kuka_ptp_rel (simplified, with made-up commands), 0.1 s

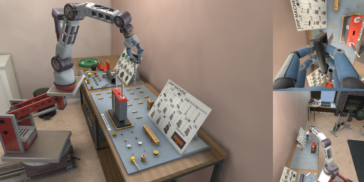R joints 31 21 77 19 69 124, 854 -262 436, 36 14 -92, -87 -31 -39, 0, tips 18 -6 143, 18 3 144, -18 9 145, -18 -1 143. Torso joints 418. Base. Camera 830 -1467 798, 2 90 -44, 100 0 4

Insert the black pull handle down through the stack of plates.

PTP_REL {A1 1.01, A2 -0.77, A3 1.21, A4 0.37, A5 -0.29, A6 -0.87}
